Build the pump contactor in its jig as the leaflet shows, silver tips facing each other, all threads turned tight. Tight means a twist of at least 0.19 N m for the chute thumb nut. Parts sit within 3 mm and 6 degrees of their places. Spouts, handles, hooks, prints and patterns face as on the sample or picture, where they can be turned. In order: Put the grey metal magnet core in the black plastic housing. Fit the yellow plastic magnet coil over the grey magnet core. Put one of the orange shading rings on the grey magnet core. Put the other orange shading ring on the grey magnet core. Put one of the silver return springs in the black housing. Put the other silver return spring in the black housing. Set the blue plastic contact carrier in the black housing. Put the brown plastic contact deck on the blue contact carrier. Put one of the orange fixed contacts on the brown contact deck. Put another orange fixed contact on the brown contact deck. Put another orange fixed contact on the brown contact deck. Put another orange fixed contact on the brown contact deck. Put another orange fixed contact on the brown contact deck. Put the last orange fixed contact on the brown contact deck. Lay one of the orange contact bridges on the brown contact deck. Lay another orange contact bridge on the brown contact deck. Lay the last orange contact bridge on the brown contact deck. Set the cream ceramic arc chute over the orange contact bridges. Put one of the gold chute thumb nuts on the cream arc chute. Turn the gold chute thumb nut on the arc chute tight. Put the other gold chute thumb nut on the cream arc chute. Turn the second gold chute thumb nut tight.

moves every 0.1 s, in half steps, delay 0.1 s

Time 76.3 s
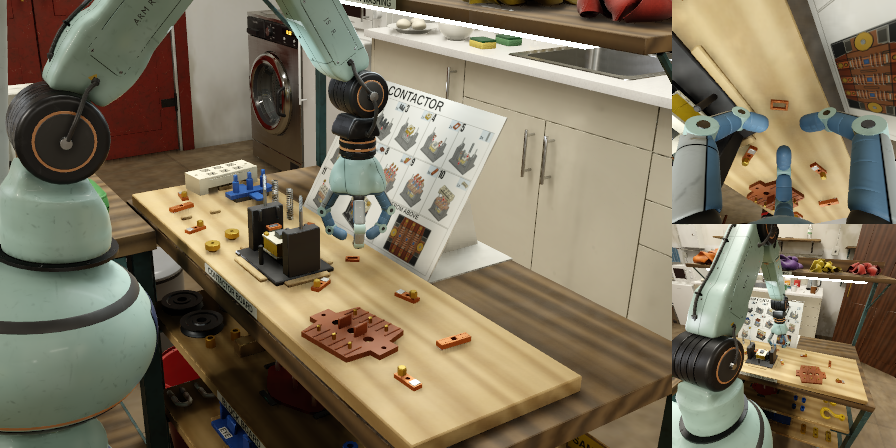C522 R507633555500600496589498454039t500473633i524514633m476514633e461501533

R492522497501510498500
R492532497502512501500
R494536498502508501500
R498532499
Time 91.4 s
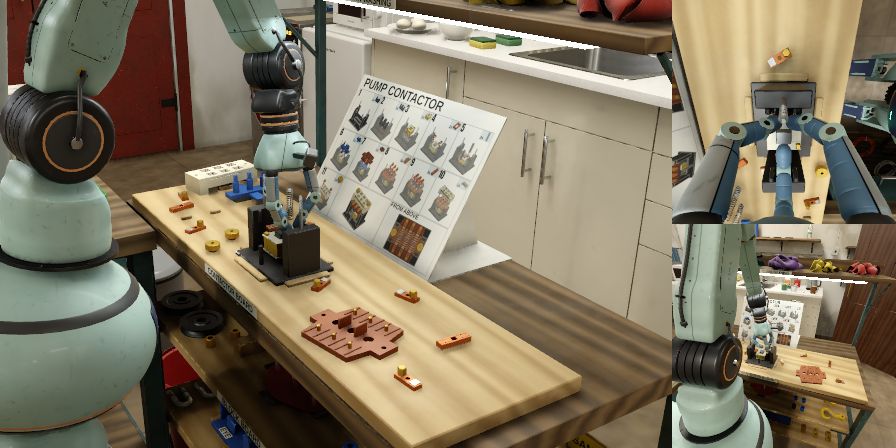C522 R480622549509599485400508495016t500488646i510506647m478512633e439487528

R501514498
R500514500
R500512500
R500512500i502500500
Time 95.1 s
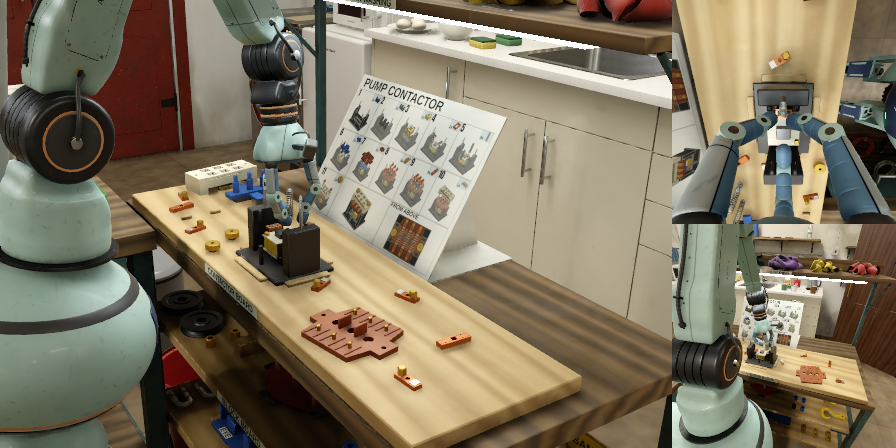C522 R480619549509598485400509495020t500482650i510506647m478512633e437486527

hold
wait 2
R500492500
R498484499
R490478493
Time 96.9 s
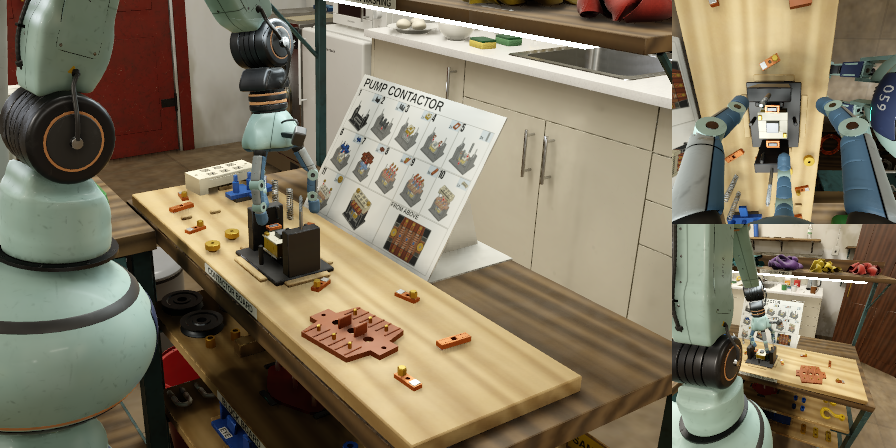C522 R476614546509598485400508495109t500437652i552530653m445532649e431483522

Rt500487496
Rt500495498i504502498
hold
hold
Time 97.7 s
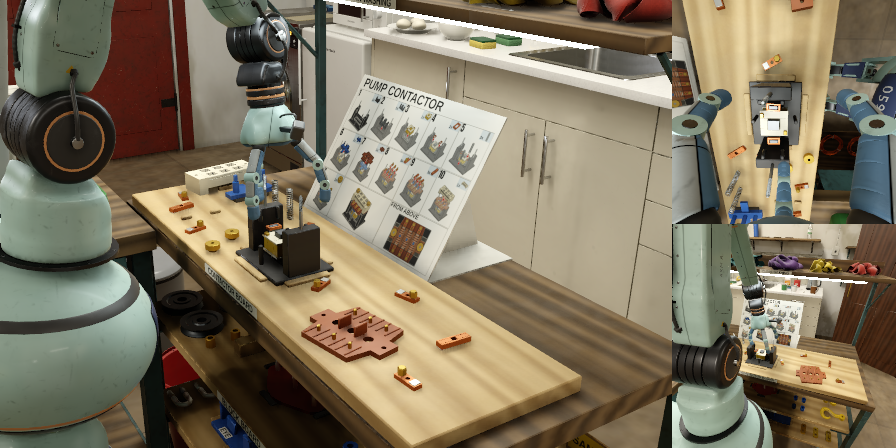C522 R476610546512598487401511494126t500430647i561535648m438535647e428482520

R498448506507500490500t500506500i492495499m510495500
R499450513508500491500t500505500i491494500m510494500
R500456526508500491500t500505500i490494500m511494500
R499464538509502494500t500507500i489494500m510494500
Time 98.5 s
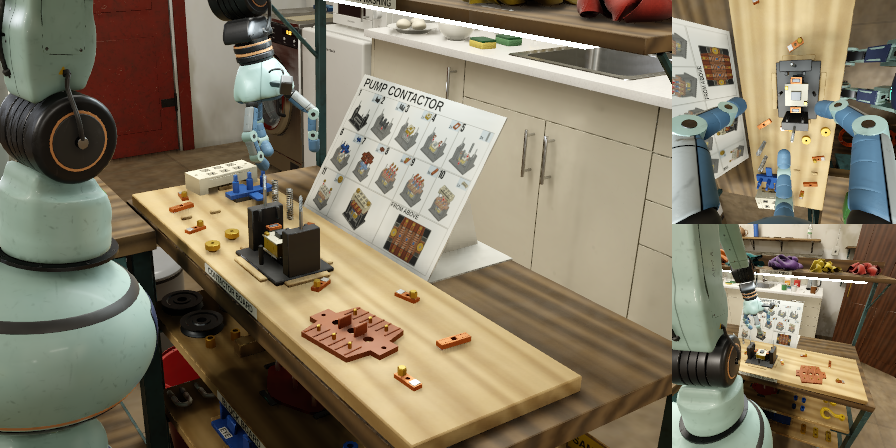C522 R476595559522598497402522500080t500446647i540523647m461522647e417479510

R500504555505504503500t500508500i489494500m510494500
R500506555505506503500t500512500i489494500m511494500
R501506553506506502500t500512500i489494500m511494500
R500506552506504502500t500512500i489494500m511494500
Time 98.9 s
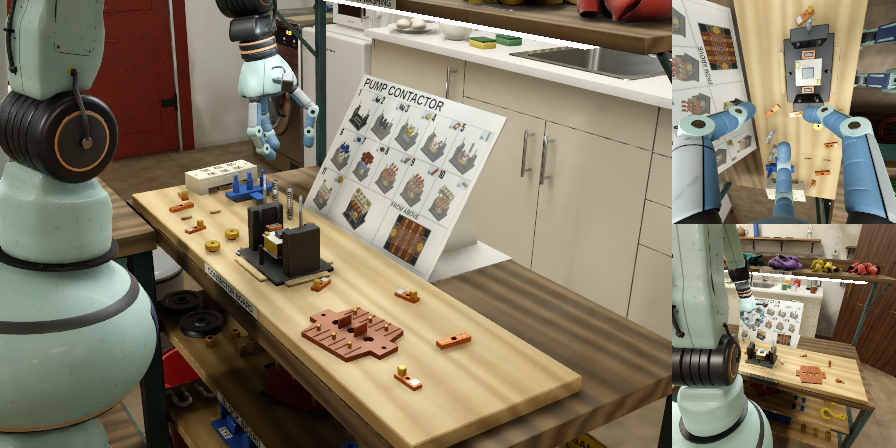C522 R476596571520598500402520505053t500458647i527516647m473515647e422480516

R500504552507504504500t500512500i494496500m505497500
R501504553507506504500t500512500i495497500m505497500
R501504553506506502500t500512500i497498500m503498500
R500506552506504502500t500501499i496498499m503498499
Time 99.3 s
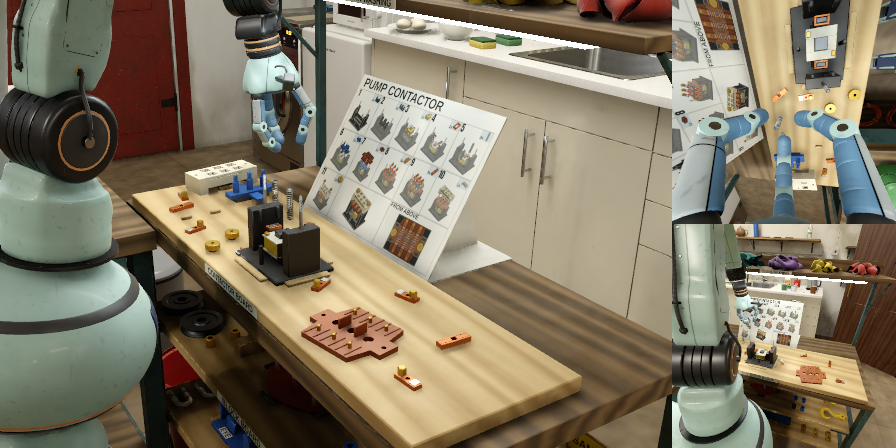C522 R476597583518598503402517509031t500473647i519511647m481511647e426482523

R500506552505504503500t500504498i492495497m508495497
R501508553505506503500t500502499i498499499m502499499
R501514550505506503500t500506499i496498498m505497498
R501520550504504505500t500507498i494497497m506496497
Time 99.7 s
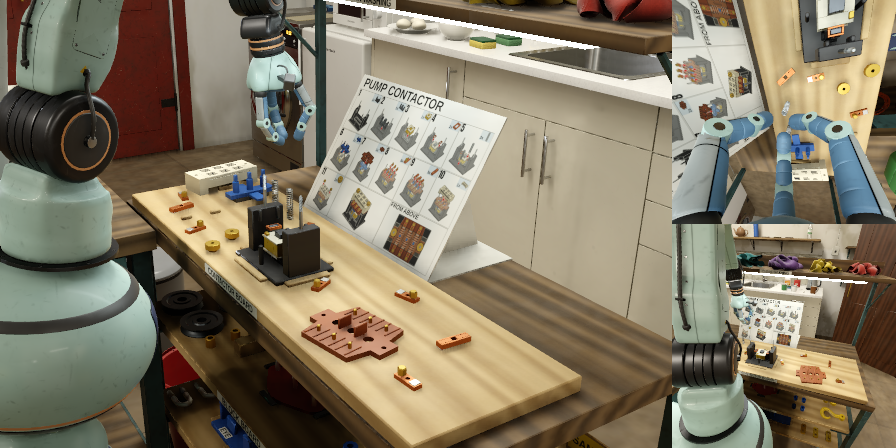C522 R476598594516599506402515514019t500478645i514508645m486508645e430485530

R501528543502504508500t500507498i492495496m508495496
R501536536501504510500t500497502i503502502m497502502
R502544527498502511500t500499501i502501501m498501501
R502550518495500511500t500498503i508505504m492505504
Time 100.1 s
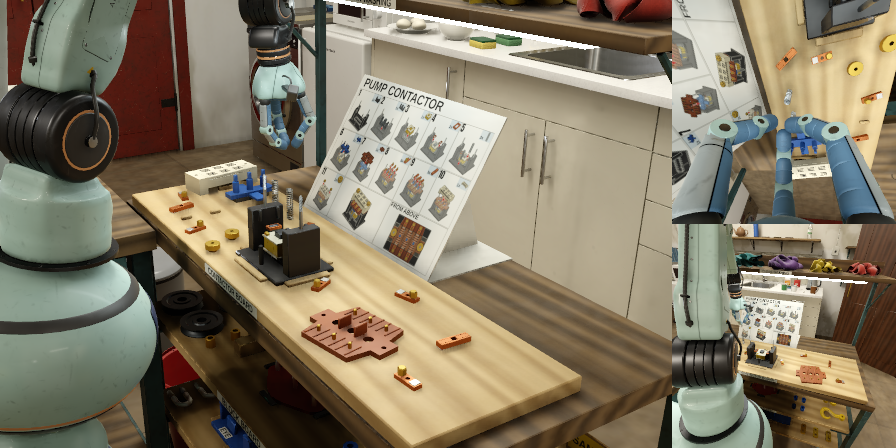C522 R476605603510599506402509517012t500482645i510506644m490506644e435489539

R502554508495502511500t500500501
R501552503493500510500
R500540500495500508500
R500526500497500505500
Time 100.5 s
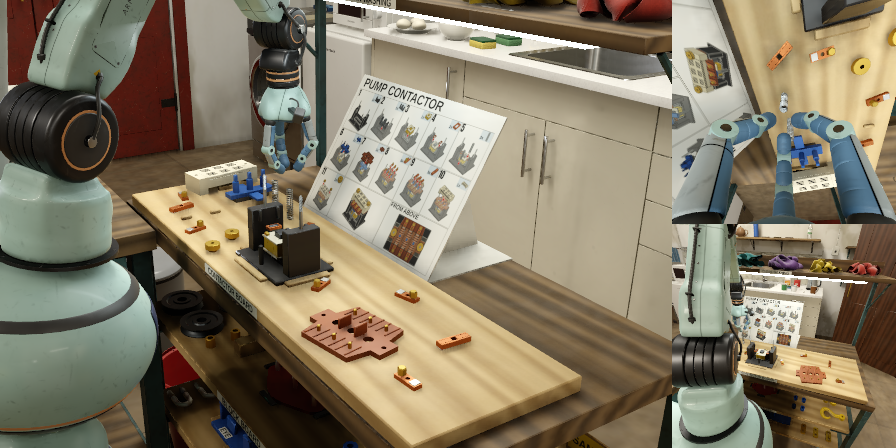C522 R476616605502600501401502517021t500481647i516509647m484509647e441496548

R500512500
hold
hold
R500500500
hold
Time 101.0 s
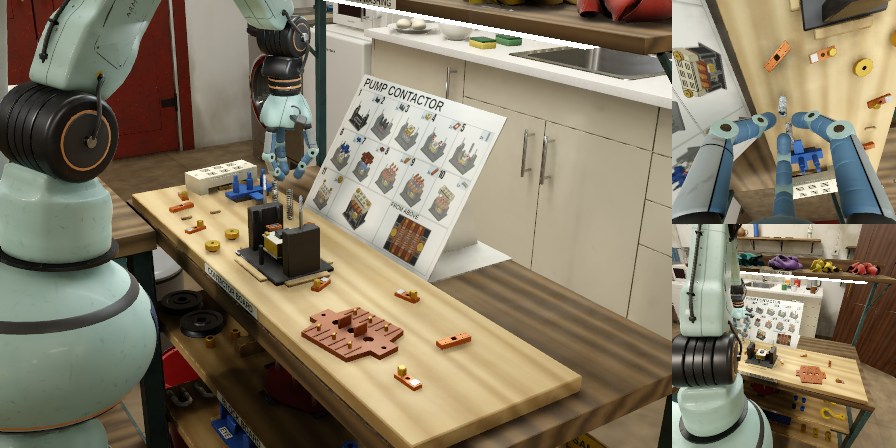C522 R476619605500600500401500517021t500481647i516510647m484509647e443498550

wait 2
R503510499499500502500
R504522498
R504534498
R503538499
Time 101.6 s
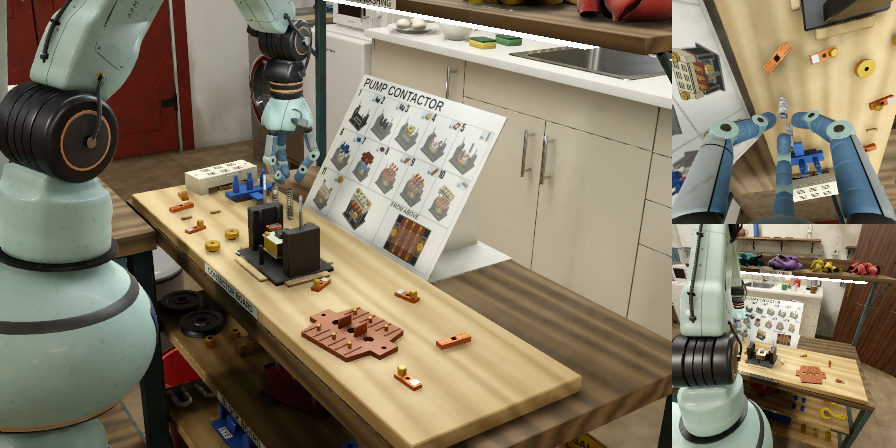C522 R476621605500600500401500517021t500481647i516510647m484509647e444499551

R502532501
R500520500
R500510500
hold
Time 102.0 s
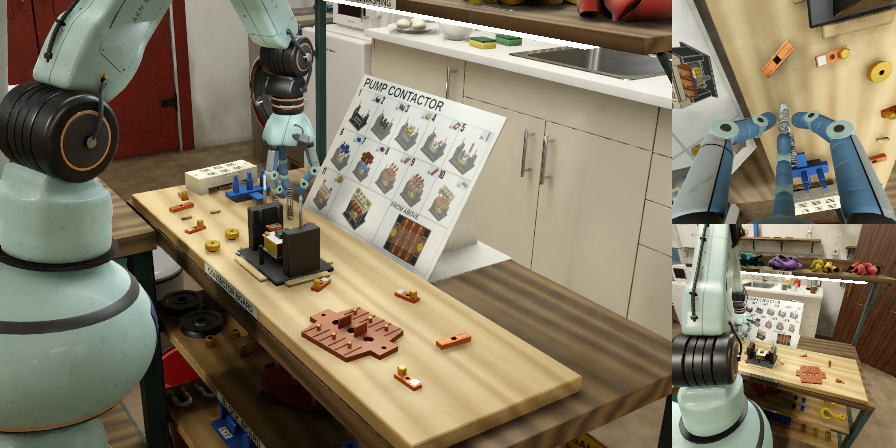C522 R476628605500600500401500517021t500481647i516510647m484509647e446502554

hold
hold
Rt500505500i495497500m504497500
hold
Rt500505500m505497500
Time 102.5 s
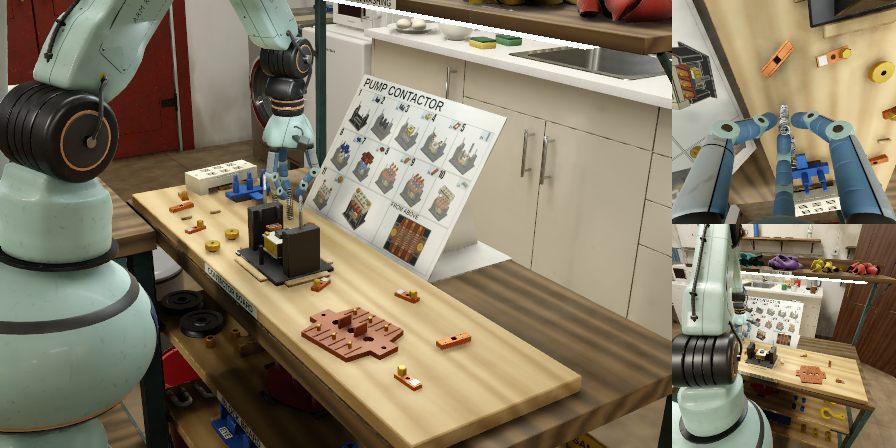C522 R476628605500600500401500517017t500483647i514508647m485508647e446502554

Rt500505500i495497500m505497500
Rt500505500i495497500m505497500
Rt500502499i497498498m503498498
Rt500504497i493496495m508496495
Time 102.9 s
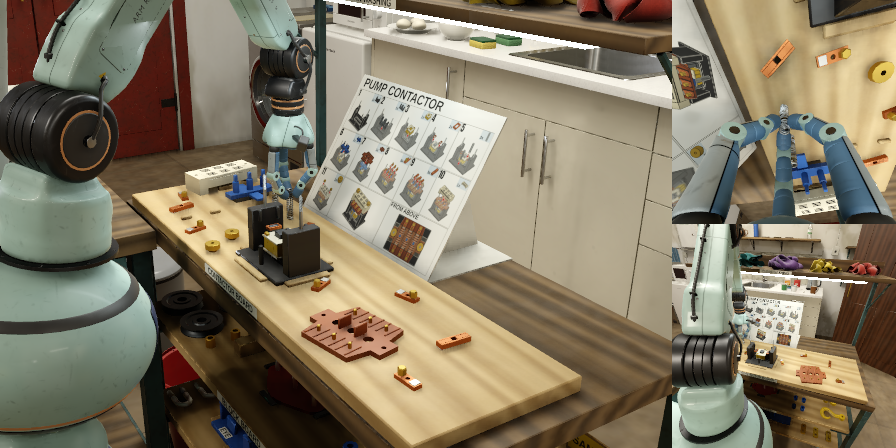C522 R476628605500600500401500517010t500487648i511507648m488506648e446502554

Rt500508495i489493492m511494492
Rm511494493
hold
hold
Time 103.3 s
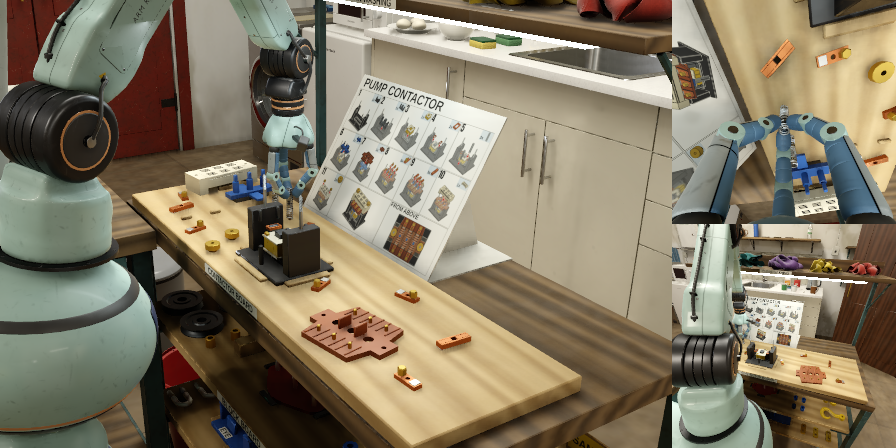C522 R476628605500600500401500517008t500487646i511506646m489505646e446502554

R500488500i489495494
R499476497
R501460491
R504448479502502501500
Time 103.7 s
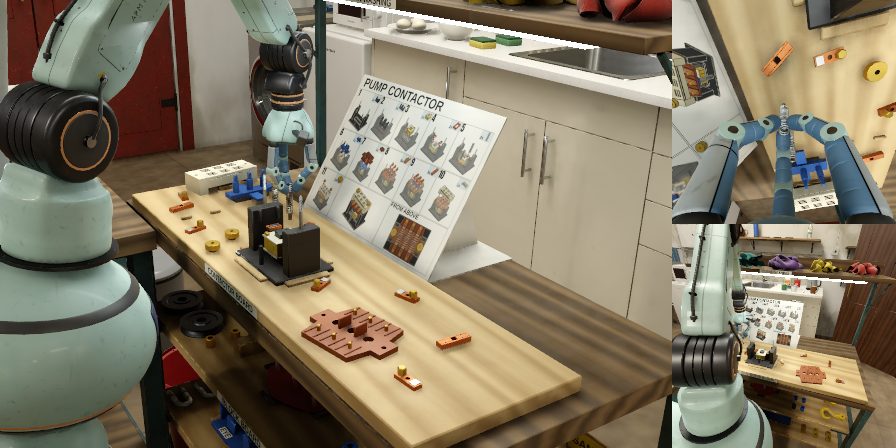C522 R476624604500600500401500517008t500487646i511506646m489505646e445501553

R511448450
R517456418500502500500
R520468399
R521476394497504501500
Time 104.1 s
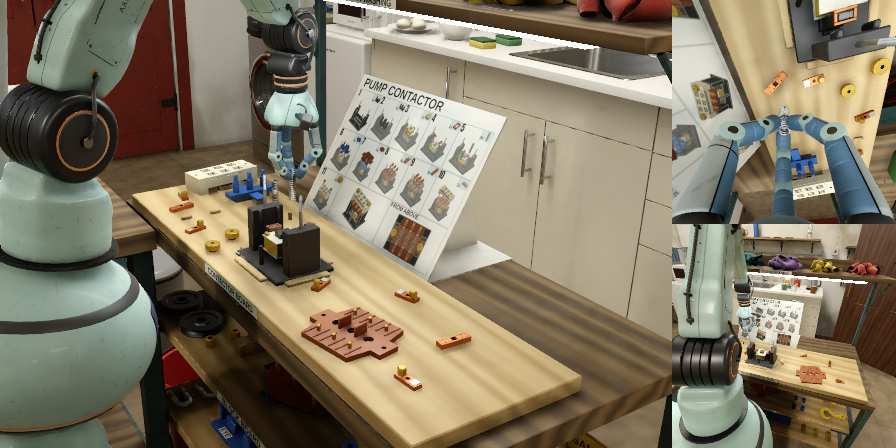C522 R479614591500600501402499518008t500487646i511506646m489505646e442494542

R520480392
R521486394497502501500
R519500408i489494494m511496495
R514516426498502499500
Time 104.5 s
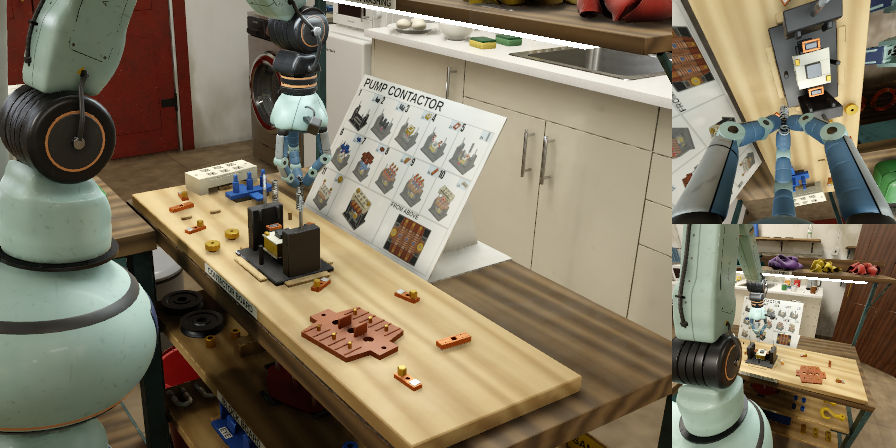C522 R484611568499600500402499520008t500488646i511506646m489505646e438487529

R508524458498502499500
R503524485
hold
R500504500
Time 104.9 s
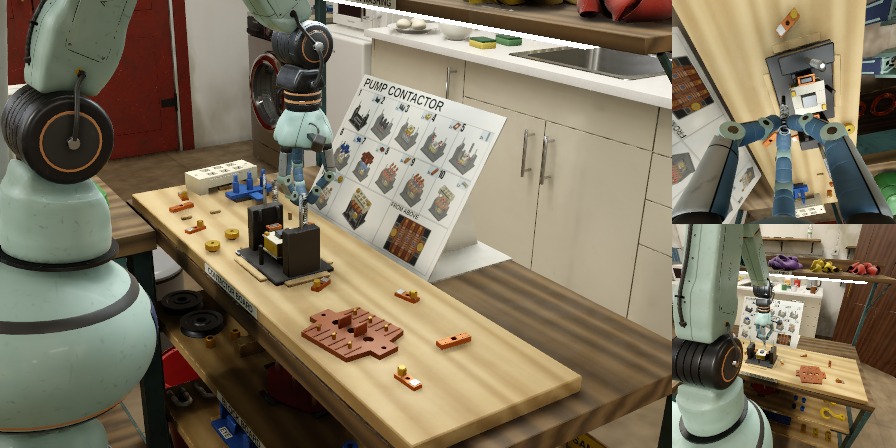C522 R485615561499600500402499521008t500488646i511506646m489506646e440487527

hold
hold
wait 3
R500506500498500499500
R502510501497500498500
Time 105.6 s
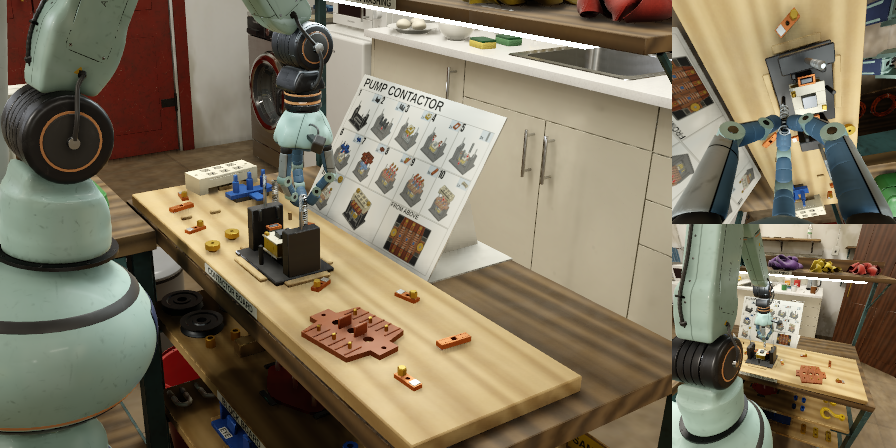C522 R485615561499600499402499521008t500488646i511506646m489506646e440487527

R502510501
R502508501
R500506500
hold
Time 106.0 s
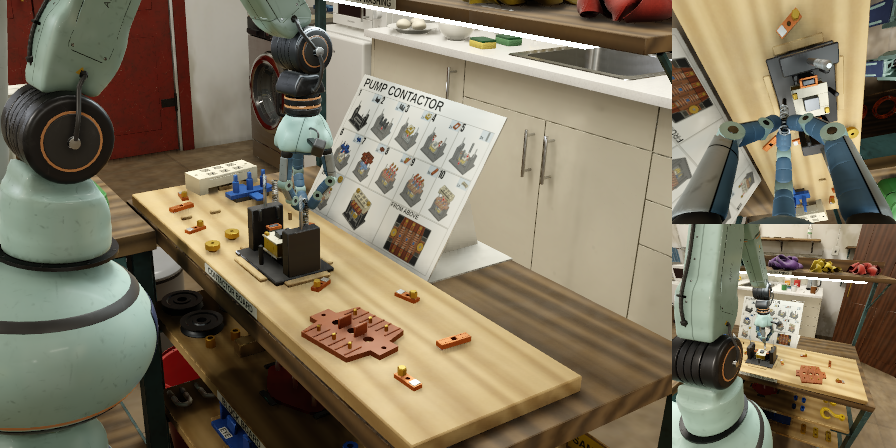C522 R486617561500600498402501521008t500488646i511506646m489506646e441488528

hold
hold
R500512500
R500524500
R500534500
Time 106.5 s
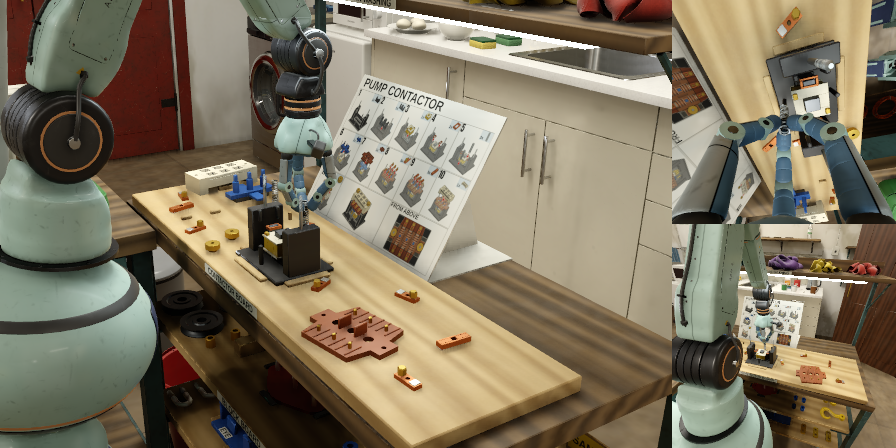C522 R485619561500600498402501521008t500488646i511506646m489506646e442489529

R500536500
R500528500
R498516499
R498506499
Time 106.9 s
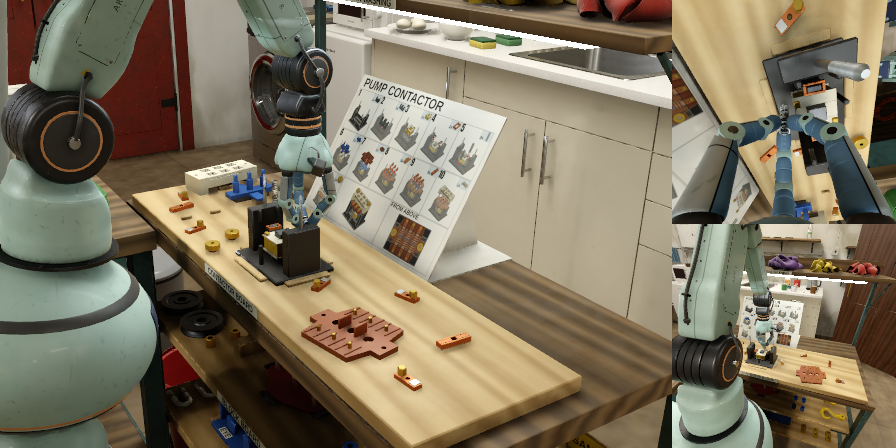C522 R486626561500600498402501521008t500488646i511506646m489506646e447492532

R500502500
hold
hold
Rt500504498i495497497m505497497
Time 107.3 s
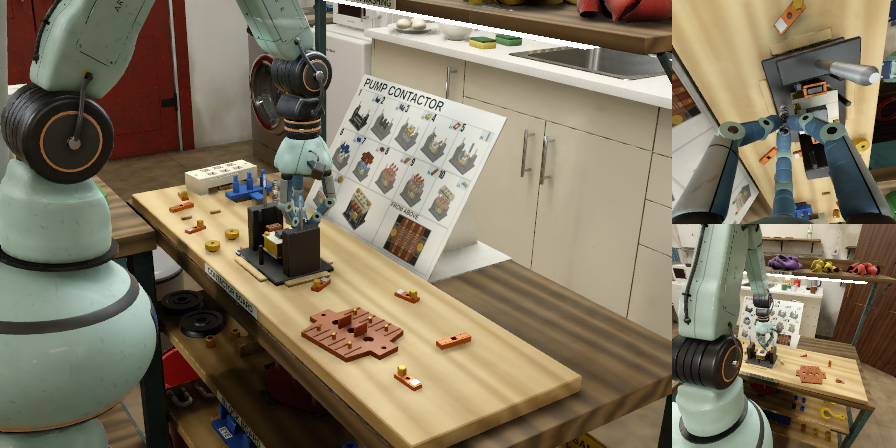C522 R485626561500600498402501521008t500488646i511506646m489506646e447492532

Rt500499500i499500500m501500500
Rt500498500i502501500m498501500
Rt500496500i503502500m497502500
Rm497502500
Rt500498500
Ri501501500
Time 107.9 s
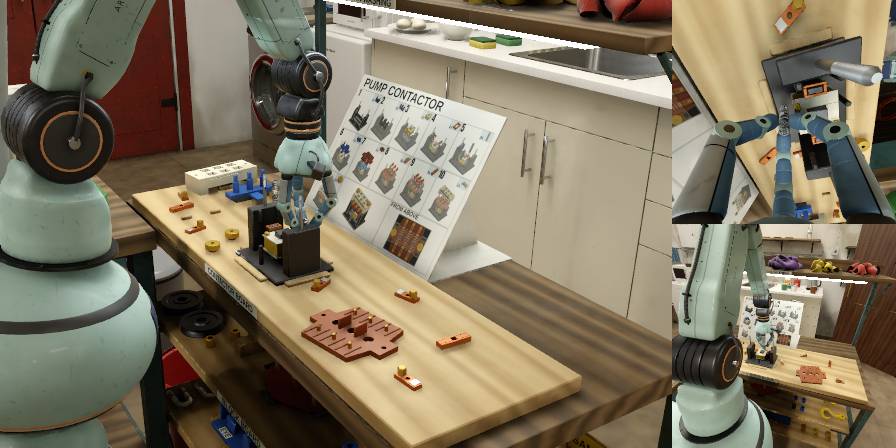C522 R485627561500600498402501521015t500484646i513508647m487507647e447492533

Ri501501500m499501500
hold
Rt500499500
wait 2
R500488500
R500474500
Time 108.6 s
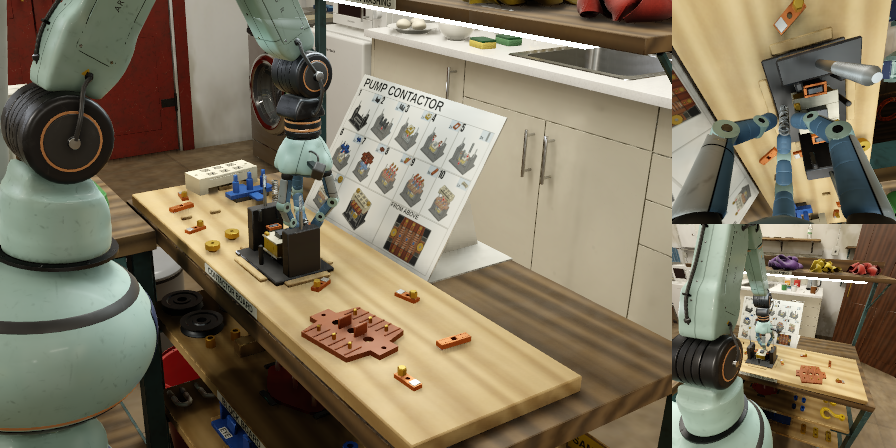C522 R485626561500600498402501521019t500482646i515509647m485509647e447492533

R498458503
R496446514
R487446542
R478458574500498500500
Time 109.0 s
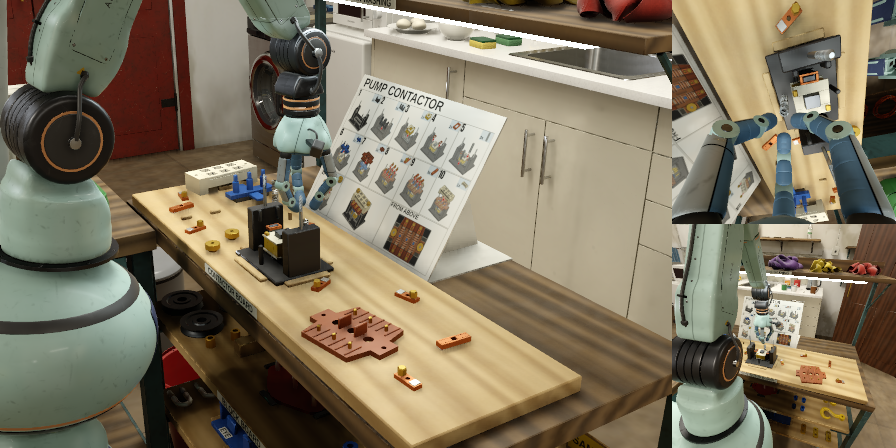C522 R485616563501600498402501521019t500482646i515509647m485509647e442488529

R470482598502498501500
R468504605502498501500
R468516608502498501500
R468518608502498501500
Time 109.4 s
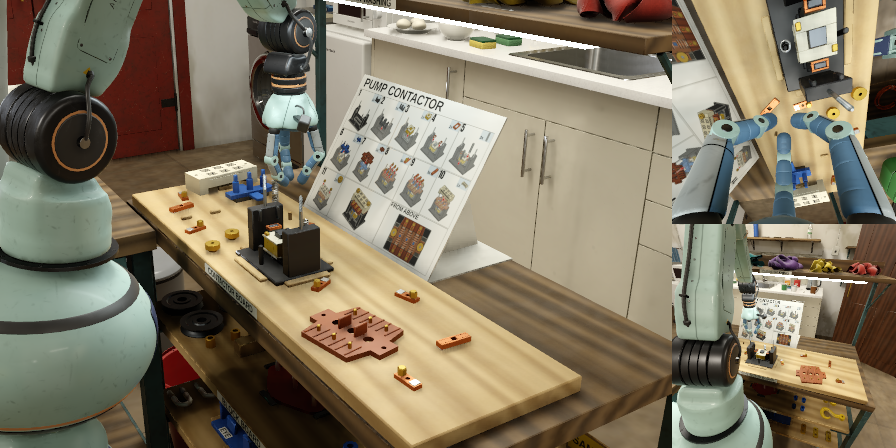C522 R478613584501600498402501520019t500482646i515509647m485509647e439489535

R467518607503498502500
R468516605503498502500
R471516593
R476514577503498499500
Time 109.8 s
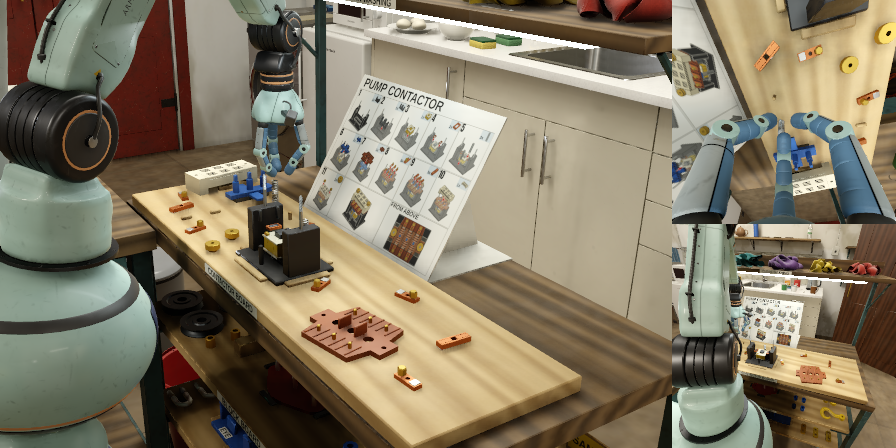C522 R471617607500600499402500518019t500482646i515509647m485509647e441496548

R484508554
R491504532
R496502514
hold
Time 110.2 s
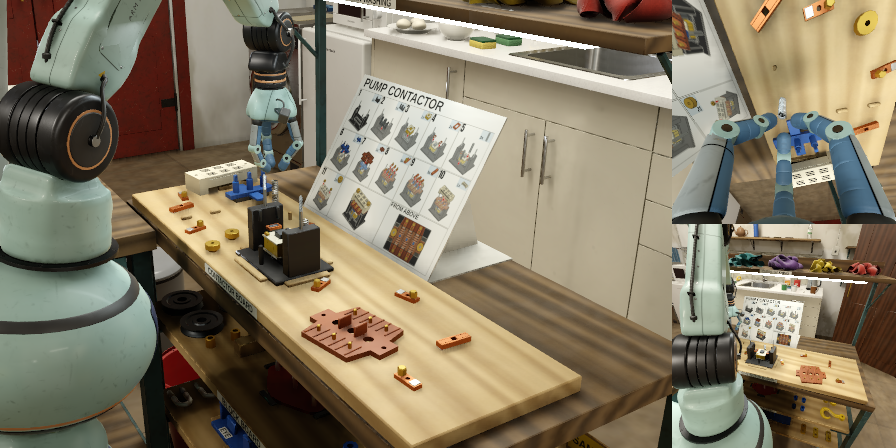C522 R468619617500600500402500518019t500482646i515509647m485509647e440501556

hold
hold
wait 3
R502512501
R503522502500498500500
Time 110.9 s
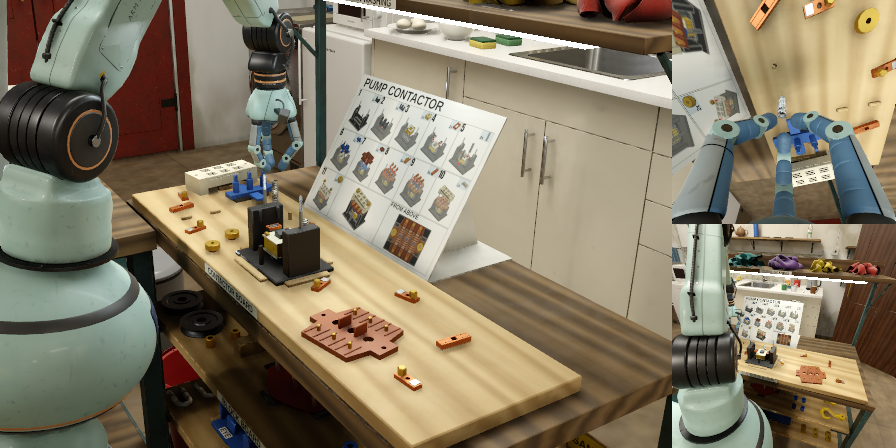C522 R468619617500600500402500518019t500482646i515509647m485509647e440501556

R503532502
R503538499
R501532498
R500520500
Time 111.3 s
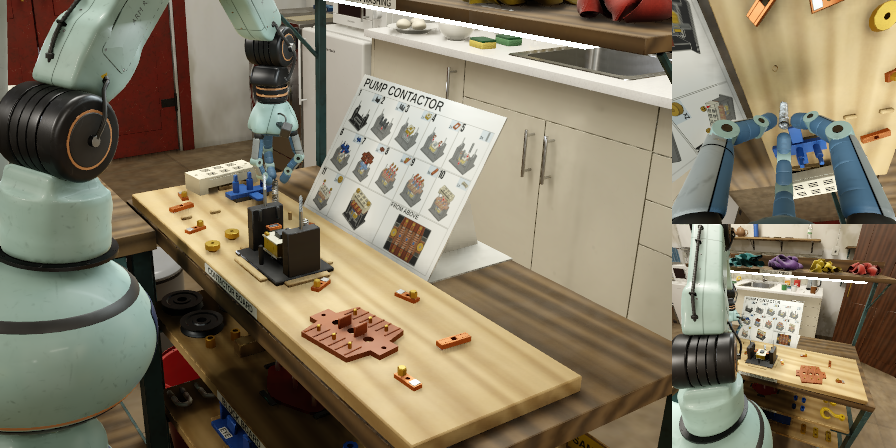C522 R469626617500600500401500517019t500482646i515509647m485509647e442504559

R500510500
hold
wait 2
Rt500504500i496497500m504497500
hold
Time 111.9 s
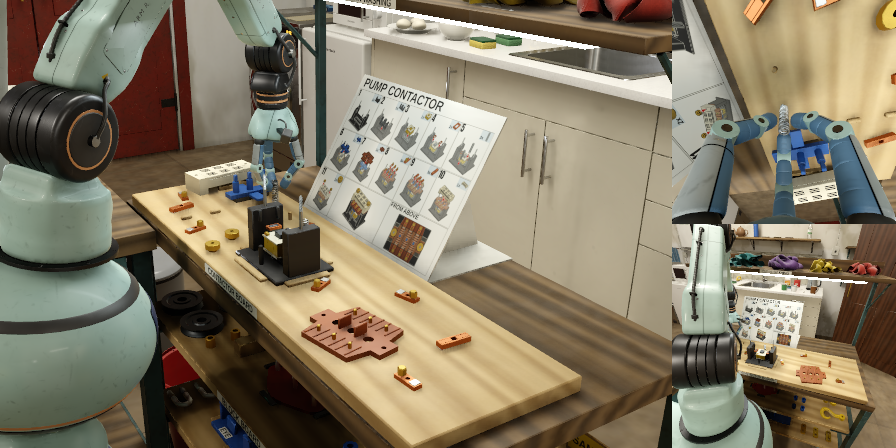C522 R469628617500600500401500517019t500482646i515509647m485509647e443506560

Rt500504500i496497500m505497500
Rt500504500i495497500m505497500
Rt500501500i498499499m502499499
Rt500504498i494497496m506497496
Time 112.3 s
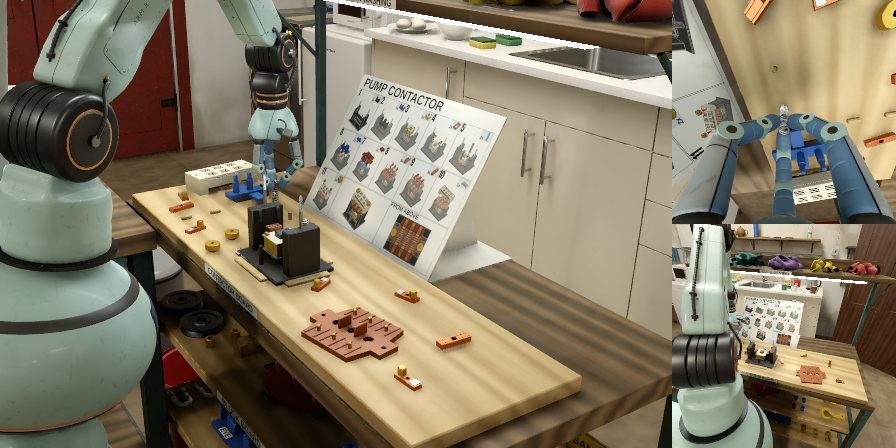C522 R469628617500600500401500517011t500486647i512506647m488506647e443506560

Rt500507496i490494493m510495493
Rt500508495i489494493m511494493
Rt500507496
hold
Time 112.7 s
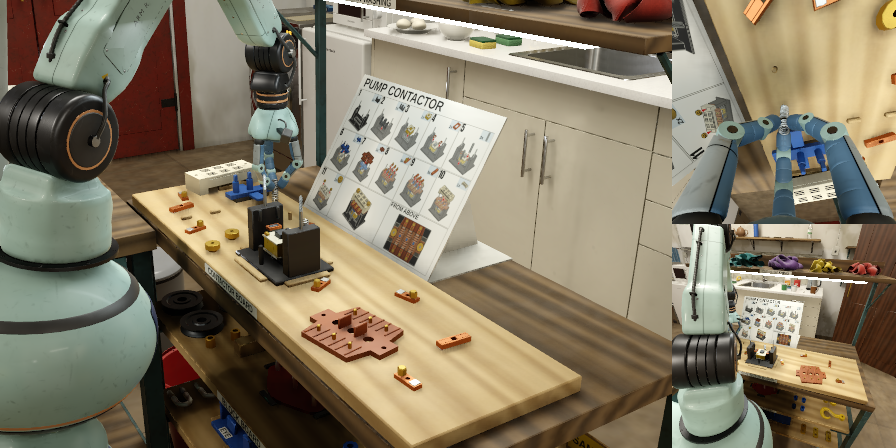C522 R469628617500600500401500517009t500487646i511506646m489506646e443506560

hold
R500488500
R500476500
R499460494
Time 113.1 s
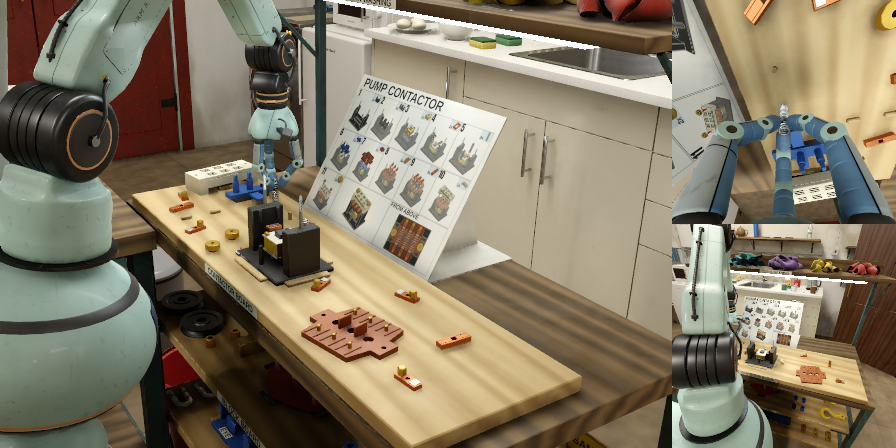C522 R469627617500600500401500517008t500487646i511506646m489505646e442505560

R498448484
R500436460501502498500
R500434433502502497500
R498436415503502495500
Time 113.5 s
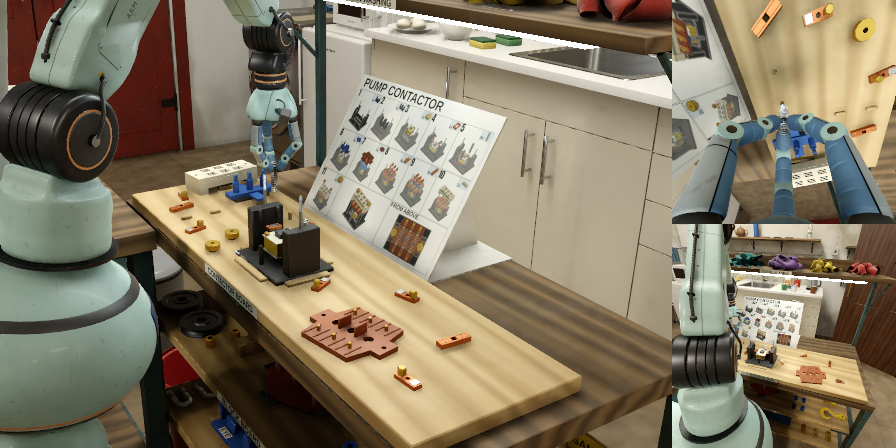C522 R468616613501600500402501517008t500487646i511506646m489505646e439498553

R499442406503502495500
R498444404503502495500
R498446404502502494500
R498446404502500494500
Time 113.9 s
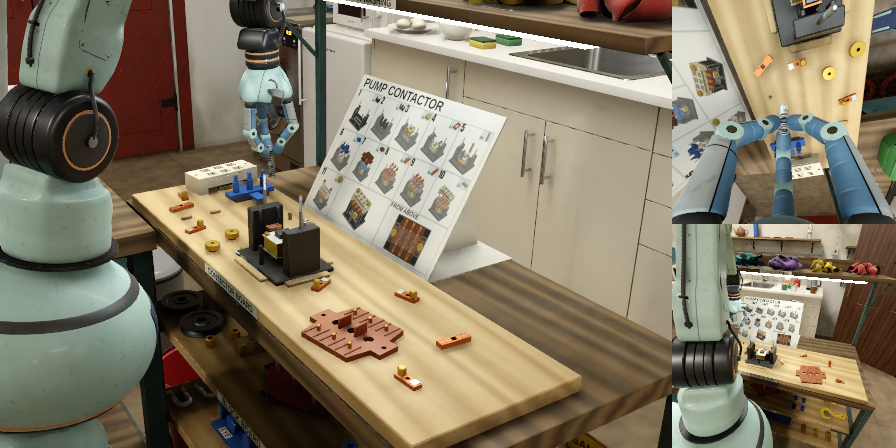C522 R468603594505600504402504519008t500487646i511506646m489505646e431486533

R498446404502500494500
R498444404500502496500
R499446402500502496500
R499452402500502496500
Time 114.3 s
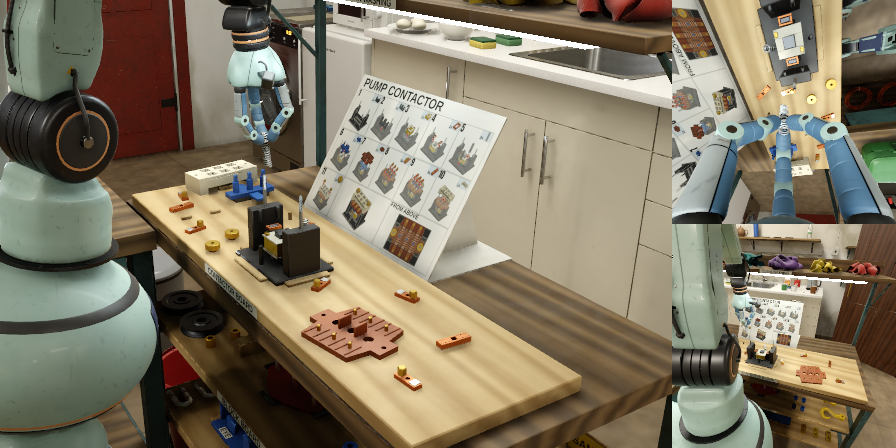C522 R468591573509599507402508520008t500487646i511506646m489505646e419479513

R498466404500502496500
R499512421497502501500
R501564443493502507500
R504596472490500512500
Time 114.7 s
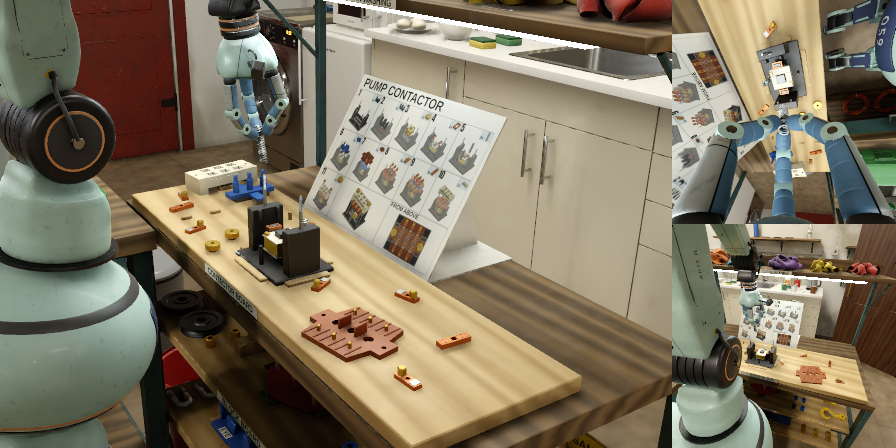C522 R467586553511599508403510521008t500487646i511506646m489505646e405478501

R504604493491500513500
R502594501492500512500
R500578500495500508500
R498552499497500505500
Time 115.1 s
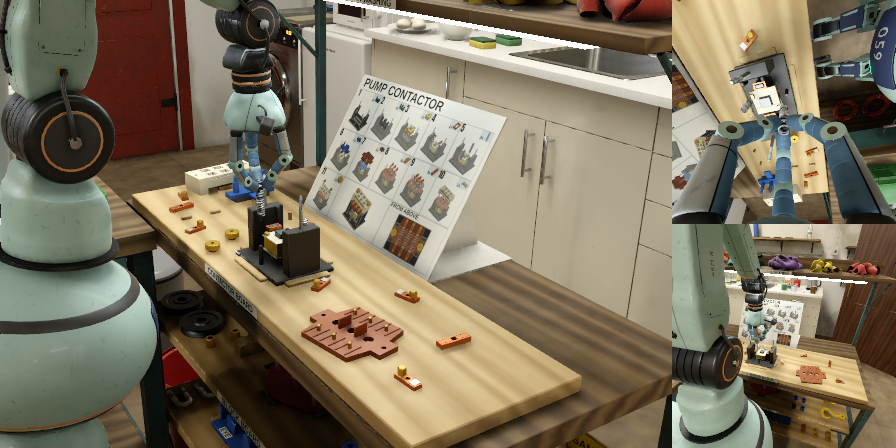C522 R468607550502600501402501521008t500487646i511506646m489505646e421480514

R498530499
R500514500
hold
hold
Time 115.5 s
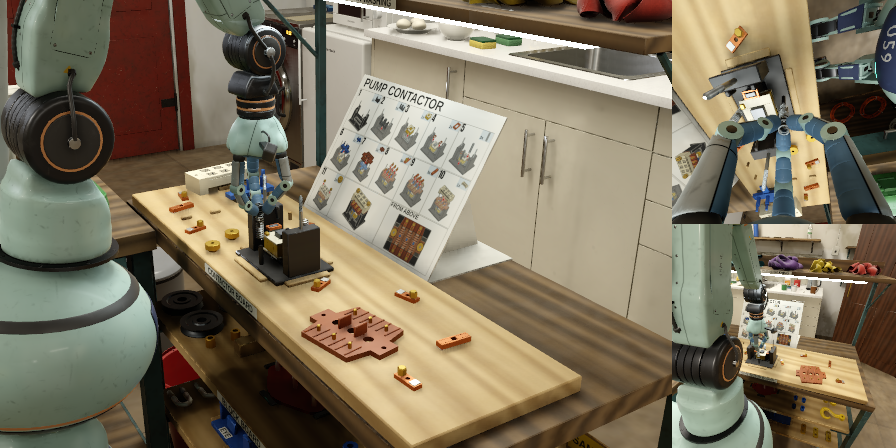C522 R468615549499600500402499521008t500487646i511506646m489505646e428482519

hold
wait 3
R500506500497500498500
R499510502492500497500
R499510502m510496495
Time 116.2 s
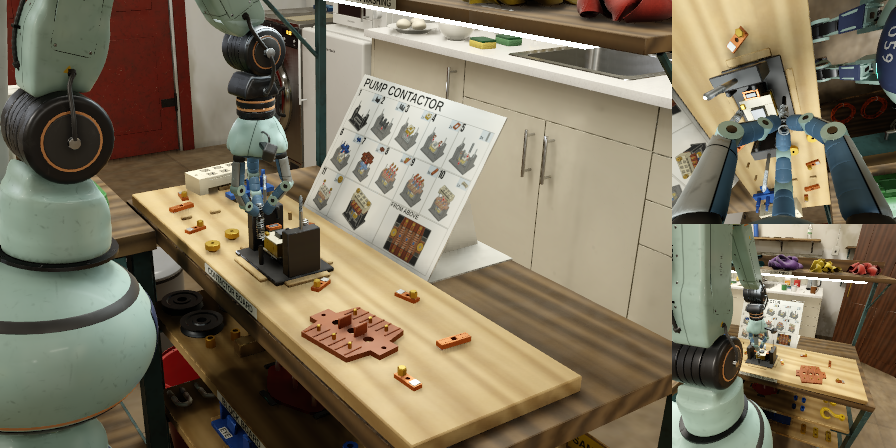C522 R468616549500600499402500521008t500487646i511506646m489505646e429482519

R500510500
hold
hold
hold
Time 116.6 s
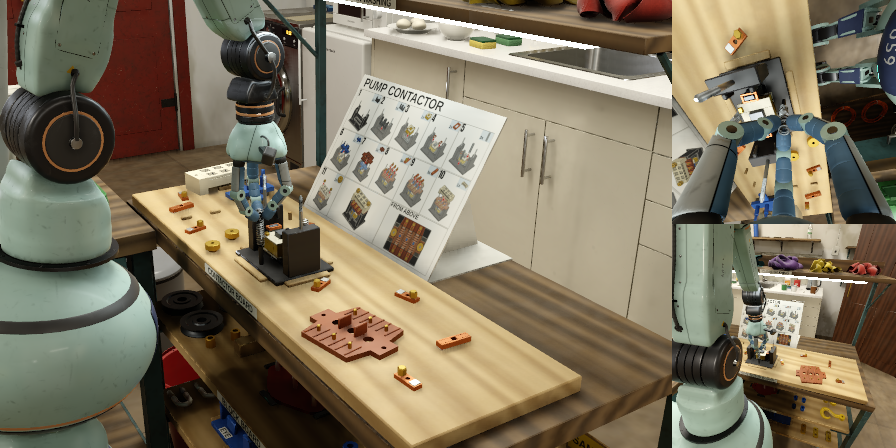C522 R468618549501600496402501521009t500487646i511506646m489506646e430483521

R500512500
R500524500
R500534500
R500536500
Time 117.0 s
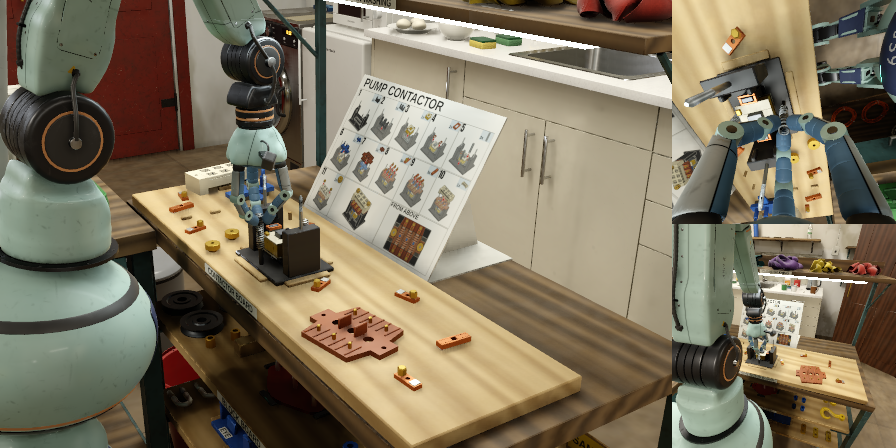C522 R468620549501600496402501521009t500487646i511506646m489506646e432484523

R500526500
R500516500
R500508500
hold
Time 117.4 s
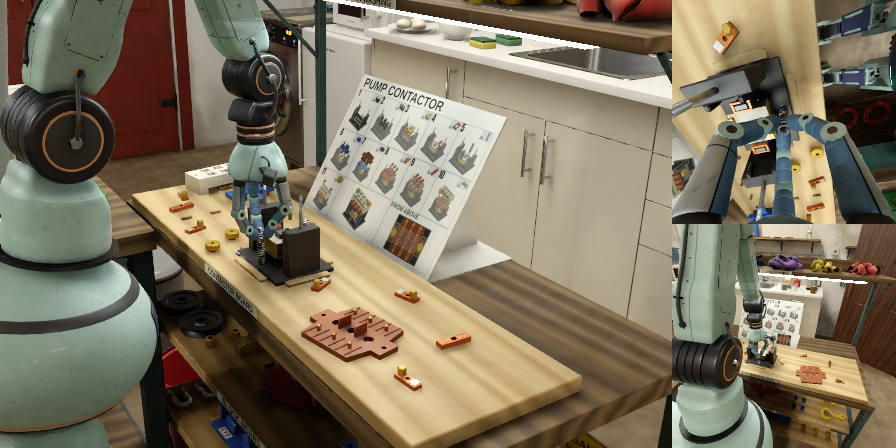C522 R468626549501600496402501521009t500487646i511506646m489506646e437486527

hold
Rt500504499i495497498m505497498
Rt500501500i499500500m501500500
Rt500498500i502501500m498501500
Rt500497500m498501500
Ri501501499
Rt500499500
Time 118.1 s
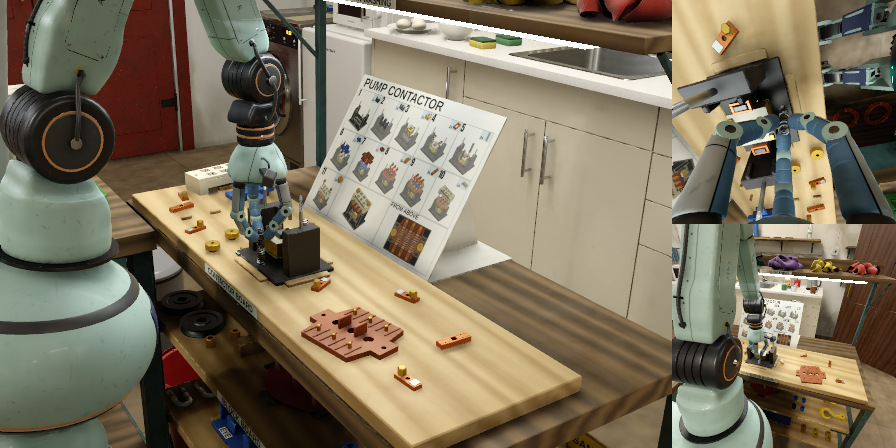C522 R468626549501600497402501521013t500485646i513507646m488506646e438486527

Ri502501500m498501500
Ri502501501m498502500
Rt500499500i502501501
hold
